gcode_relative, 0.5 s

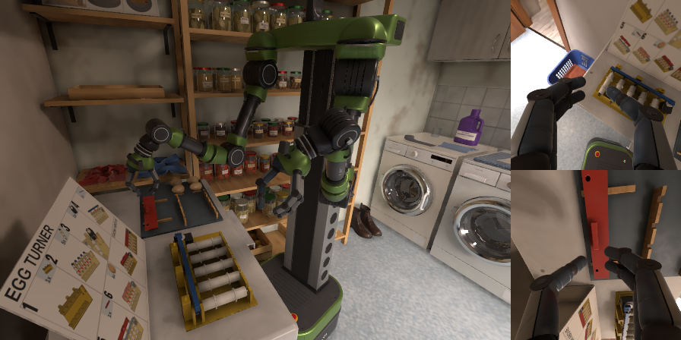R 629 -253 963, 2 1 -100, -95 30 -2, 25, tips 0 -21 146, 12 20 147, -12 20 147. L 530 300 1111, 69 12 -71, 17 -98 0, 29, tips 0 24 146, 12 -23 146, -12 -23 147. Base. Camera 879 625 1388, -63 -68 -37, -74 67 2

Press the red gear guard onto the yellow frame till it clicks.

T1 G91 G1 X-0.9 Y-5.8 Z-15.5 A-0.1 B0.3 C-0.1 S24.8
T2 G91 G1 X0.1 Y-0.4 Z0.1 A0.0 B0.0 C0.0 S29.6
